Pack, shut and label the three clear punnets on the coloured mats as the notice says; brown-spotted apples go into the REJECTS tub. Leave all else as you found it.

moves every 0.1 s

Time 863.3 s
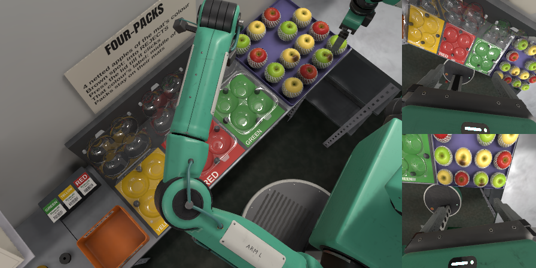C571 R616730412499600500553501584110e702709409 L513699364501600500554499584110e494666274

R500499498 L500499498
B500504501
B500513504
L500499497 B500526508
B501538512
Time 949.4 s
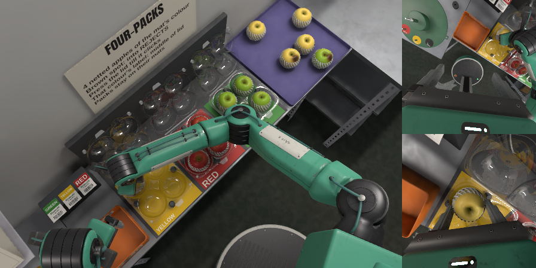C571 R445782304494600500502500600073e533741341 L450699253500600500541499591110e454666162

R502513501
hold
R501499499
hold
R501498499500500500521
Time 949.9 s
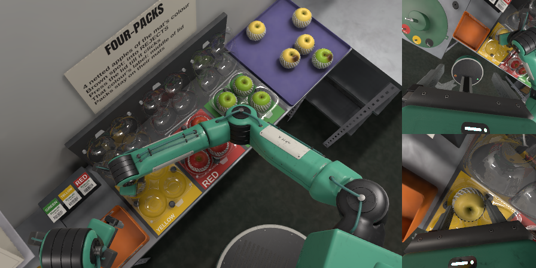C571 R445784304493600500502500600073e534741342 L450699253500600500541499591110e454666162

hold
hold
hold
R501499500
R502488501
R504474502
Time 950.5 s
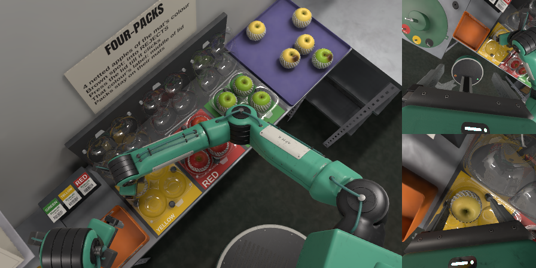C571 R445783304493600500502500600094e534741342 L450700253501600500541499591110e454666162

R515469511
R529475522
R539485532
R544494536
R545499537
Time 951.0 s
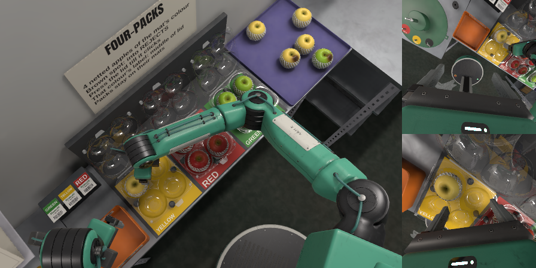C571 R460773316493600501502499600094e548738354 L450699253500600501541499591110e454666162

R545500537e545496527
R545500537e547493525
R544499536501500499500
R545499537
R545500536
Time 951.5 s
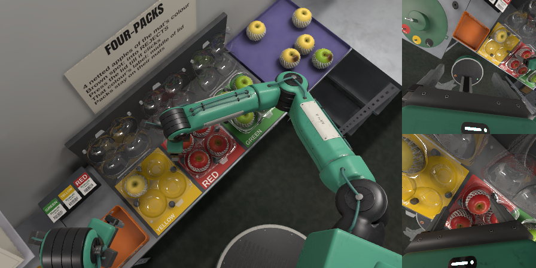C571 R483773337493600502501498600094e574735367 L450699253500600500541499591110e454666162

R544500536
R544499536
R545499537
R545499537
R545499536501501499500
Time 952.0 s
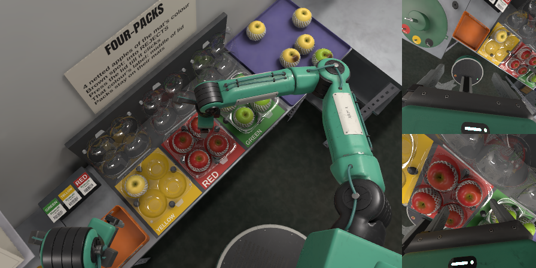C571 R506773357493600502501498600094e602726372 L450699253500600500541499591110e454666162

R544499536
R545499537
R545498537
R545498536
R546498537501500500500
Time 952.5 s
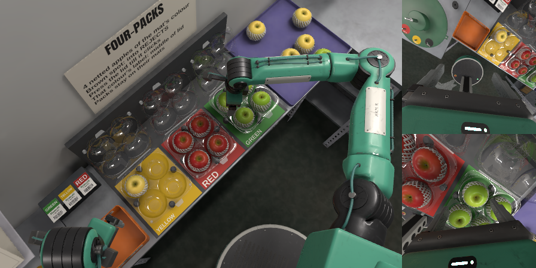C571 R529774376494600503502497600094e626711371 L450699253500600500541499591110e454666162

R545499536
R545499535
R545499536
R545498537501500500500
R546499537e517481490
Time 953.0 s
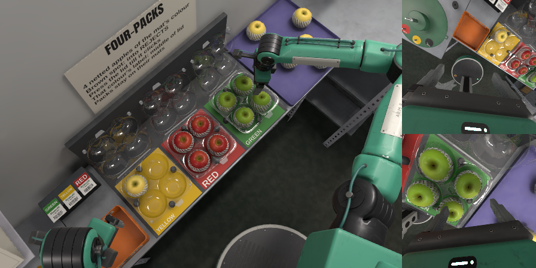C571 R552774396493600504502496600094e642694365 L450699253500600500541499591110e454666162

R545498536501500499500
R545498536
R545498535
R545499536501500500500
R546499536
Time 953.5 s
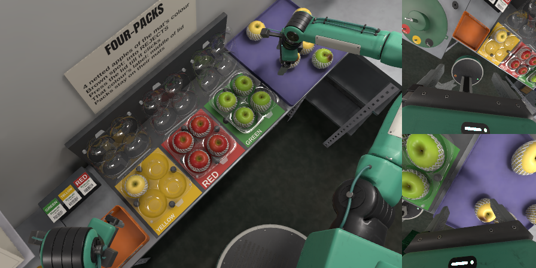C571 R575774416494600505502495600094e649686360 L450699253500600500541499591110e454666162

R545498535
R545498535501500499500
R544498535
R543498534
R536498529
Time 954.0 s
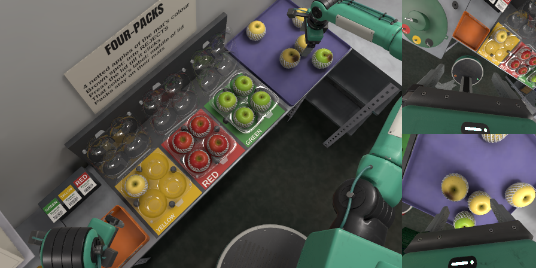C571 R597774436494600505502495600094e650686359 L450699253500600500541499591110e454666162

R527499521
R516499511
R506498503
R501498499
hold
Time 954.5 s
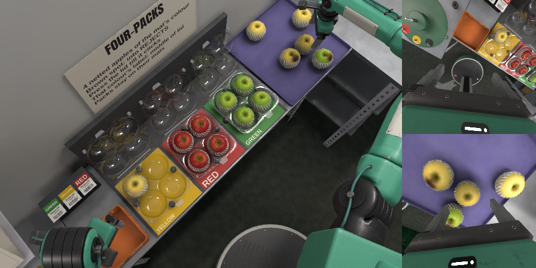C571 R605774442494600506502495600094e649688360 L450699253500600500541499591110e454666162

hold
R501499499501500500500
R499502499501500500496
R494509498
R491517498500500500496
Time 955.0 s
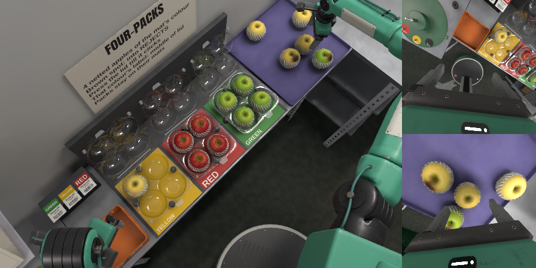C571 R603777442494600506502494600086e648688360 L450699253500600500541499591110e454666162

R495522498
R499523499500500500496
R501520499
R501515499500500500497
R500507498
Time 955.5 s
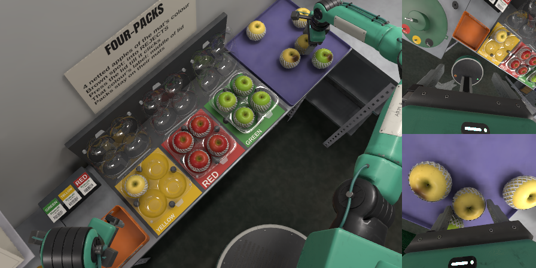C571 R602788442494600506502494600079e645693363 L450699253500600500541499591110e454666162

hold
hold
R501498499501500500496
hold
R501498499500500500496
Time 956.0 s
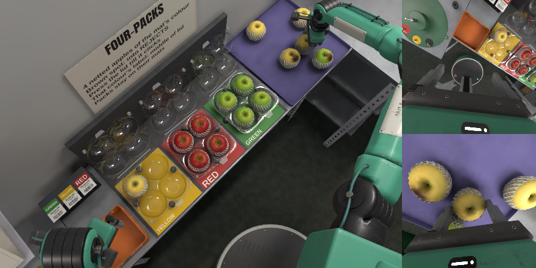C571 R602788442494600507502494600075e645693363 L450699253500600500541499591110e454666162

hold
R500493499
R500481498
R498467496
R494454491500500500506
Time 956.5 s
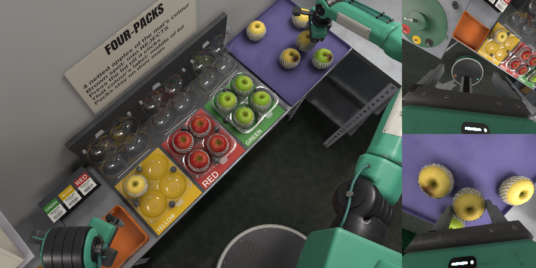C571 R602779442494600506502494600074e647690362 L450699253500600500541500591110e454666162

R487454483
R476463473500500501500
R467478465
R464489461e505496496
R463496459499500500500
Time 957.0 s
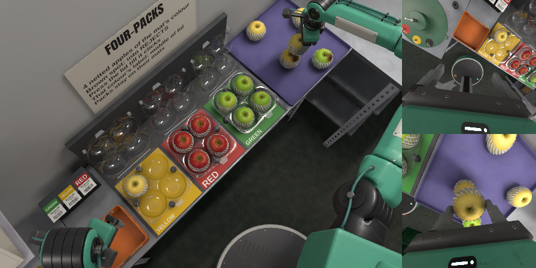C571 R587766426494600506502494600074e652682357 L450699253500600500541499591110e454666162

R462499458
R461499457499500501500
R461499458
R461499458499500501500
R462499458
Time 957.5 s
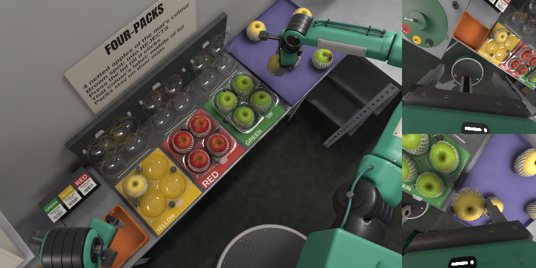C571 R568766404494600505502495600074e651683358 L450699253500600500541499591110e454666162

R462499458
R461499458
R462499458
R462499458499500501500
R462499458
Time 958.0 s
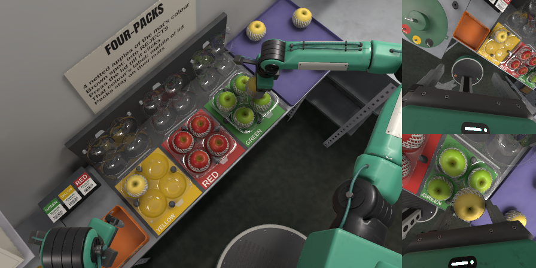C571 R548766382494600504502496600074e644692363 L450699253500600500541499591110e454666162

R461499457
R461499457499500500500
R461499457
R462499458
R462498458e455535510
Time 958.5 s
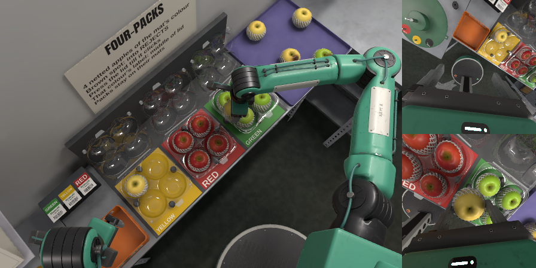C571 R528766361494600503502497600074e627711371 L450699253500600500541500591110e454666162

R463498458e452533507
R462498457499499501500
R463500457
R462499458
R462499457
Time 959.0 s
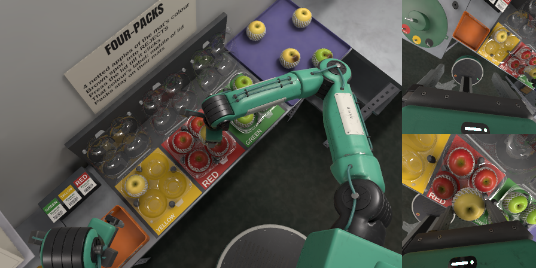C571 R508766339493600502502498600074e600728372 L450699253500600500541500591110e454666162

R462499457
R462499457
R463498458e445505488
R463498458499500501500e447496488
R463498458e448490487
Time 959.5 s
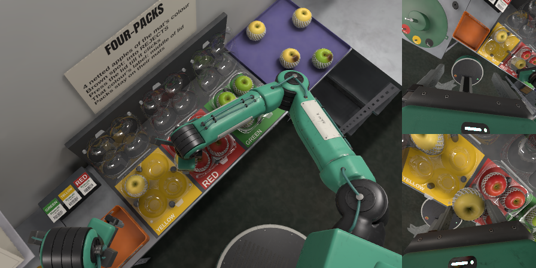C571 R488766317493600501502499600074e571734366 L450700253500600500541499591110e454666162

R463499458e448495482
R462498458e449498478
R463500459
R464500459
R466505461
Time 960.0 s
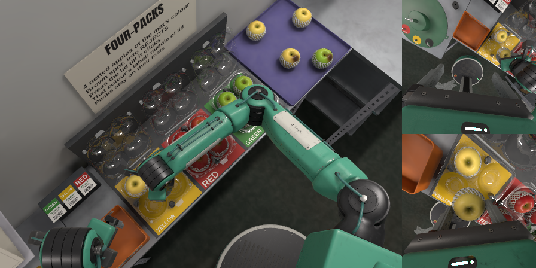C571 R469766296494600501502500600074e545734354 L450699253500600500541499591110e454666162

R470516465
R477527474
R489531488
R499530498
R503525501
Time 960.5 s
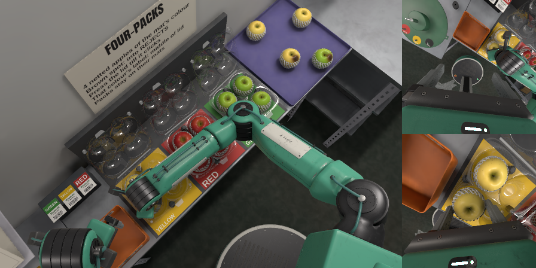C571 R460779286494600500502500600074e536740344 L450700253501600501541499591110e454666162

R502517501
R501508500
hold
hold
hold
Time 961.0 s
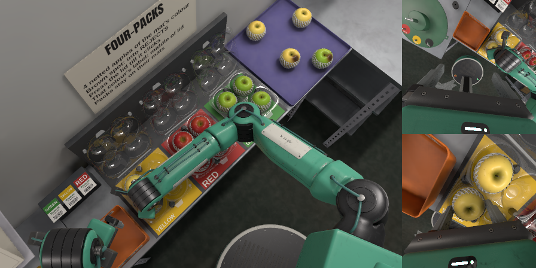C571 R461784287493600500502500600074e537742344 L450699253500600500541499591110e454666162

hold
hold
R501499500500500501520
hold
R501499500500500500500
hold
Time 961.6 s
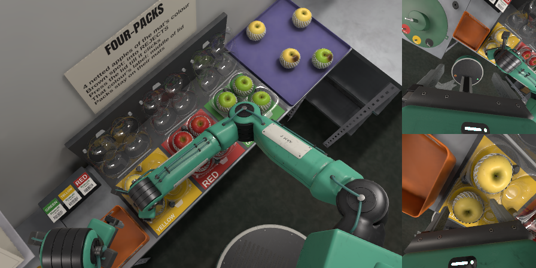C571 R461784287493600500502500600094e538742344 L450699253500600500541499591110e454666162

R502494499
R502482500
R506472506
R516471519500502500500e512484518
R527478532500503501500e526487526
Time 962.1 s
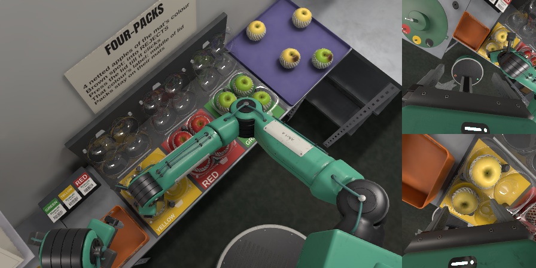C571 R463775290493600500503500600094e539738348 L450699253501600501541499591110e454666162

R533488541501503501500
R535497543501503500500
R535499543501504500500
R535499543501504500500
R535499543501503501500
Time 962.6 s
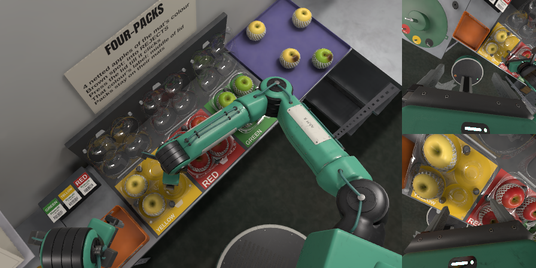C571 R481772313491600503509498600094e562735363 L450699253501600500541499591110e454666162

R535499542500503501500
R535499543500504500500
R535499543501504500500
R535499542501503501500
R535499543501503501500
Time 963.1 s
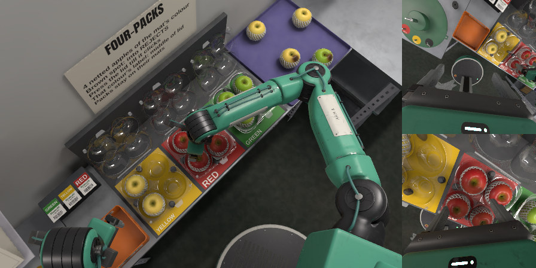C571 R498773336490599504515498599094e590729371 L450699253500600500541499591110e454666162

R535498542501503501500
R535498543501504500500
R535498543501504500500
R535499543501504501500
R535499542501503501500
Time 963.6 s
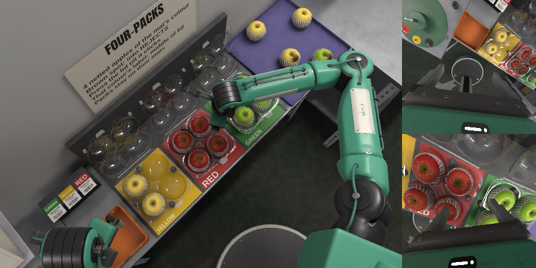C571 R516773359489599506522497598094e615718373 L450699253500600500541499591110e454666162

R536498542501503501500
R535498542501504500500
R535498543501504500500
R535498543501503501500
R535498542501503501500
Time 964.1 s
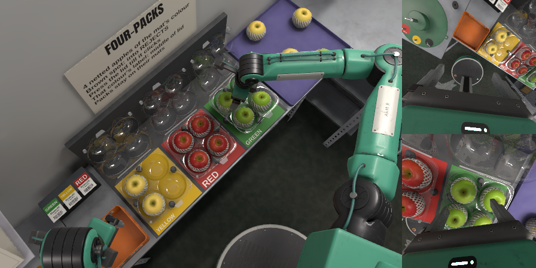C571 R534773382488599508527496596094e633704369 L450699253500600500541499591110e454666162

R536498543502504501500
R534499543502504501500
R531499546502505501500
R528499548501505501500e506500498
R524499549501504500500e500505500
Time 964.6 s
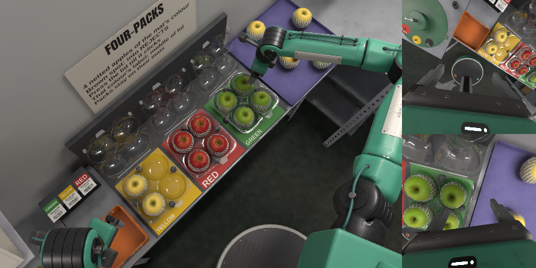C571 R550773407487598511535495594094e642697365 L450699253500600500541499591110e454666162

R519499550501503500500
R515500551501503500500
R510500552501503501500
R506500553502503501500
R503500553502503500500
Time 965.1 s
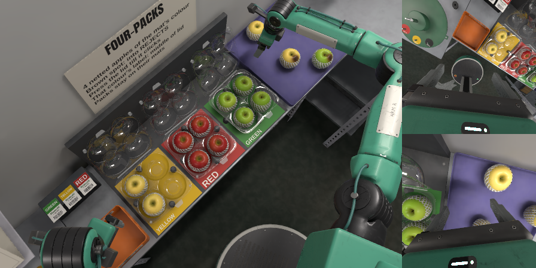C571 R556773435486598512540494592094e636703368 L450699253500600500541499591110e454666162

R501500554502503500500
R500500548502503501500
R500500538
R500499524501502500500
R500498510
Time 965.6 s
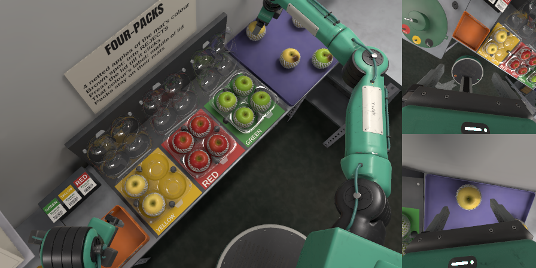C571 R557775458485598514544494590094e619714372 L450699253500600500541499591110e454666162

hold
hold
hold
hold
hold
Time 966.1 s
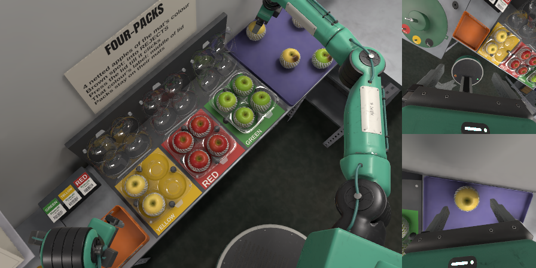C571 R557775459485598515544493589094e618714373 L450699253500600500541499591110e454666162

R499499498
hold
R500498498
hold
hold
R499507498500500500496
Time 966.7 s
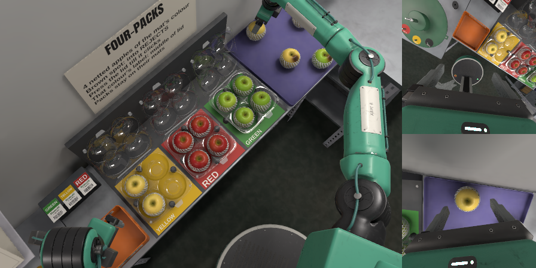C571 R556775458485598515544493589094e617714373 L450699253500600500541499591110e454666162

R498517498
R497523498500500500496
R498523498501500500496
R500520498
R501515498500500500496
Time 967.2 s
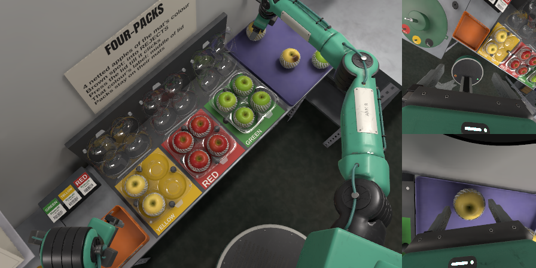C571 R555787458486598515545493589082e615718372 L450699253500600500541499591110e454666162

R501508498
R500502498500500500497
hold
R500498499500500500496
hold
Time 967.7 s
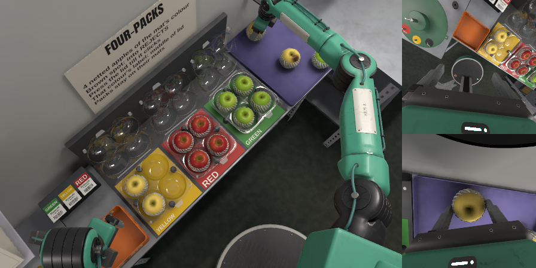C571 R555788458486598515545493589075e614719372 L450699253500600500541499591110e454666162

R501498498500500500496
R501498498
R501496498
R501484498
R501470497501500500496
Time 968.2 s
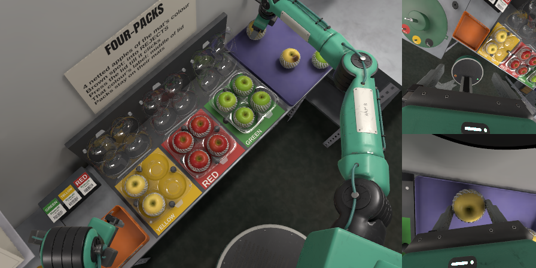C571 R555785458486598515545493589074e615718372 L450699253500600500541500591110e454666162

R501457491
R501451482
R500458468499498500500
R501473454498496500500
R501487446498496500500
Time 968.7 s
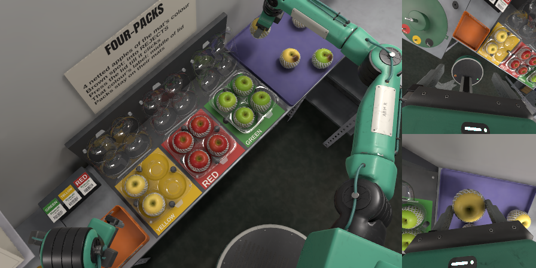C571 R555766443486598514541493591073e629708370 L450699253500600500541499591110e454666161

R501495443499496500500
R497499442498496499500
R492499442498496499500
R486500444498496500500e510494496
R481500445499497500500
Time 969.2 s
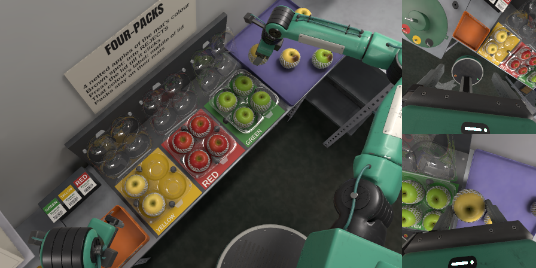C571 R552766414486598512535494593073e642697365 L450699253500600500541499591110e454666162

R474499448499496499500
R470499451498495498500
R464499454498494499500
R461499457498495500500
R459499459499496500500
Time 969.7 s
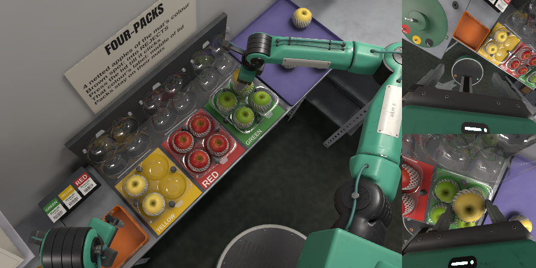C571 R535766390488599508527495596073e635702368 L450699253500600500541499591110e454666162

R459499459499496499500
R459499459499496499500
R459499459499496499500
R459498459499496499500e455523507
R460498459499496500500e454519505
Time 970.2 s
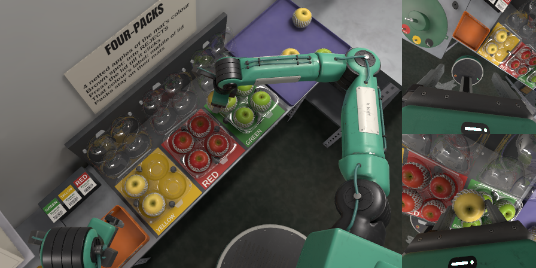C571 R513766369490599506520497598073e615716373 L450699253500600500541500591110e454666162

R459498459499496500500
R460499460499496499500
R459499459499496499500
R460498460500496500500
R460498460500496500500
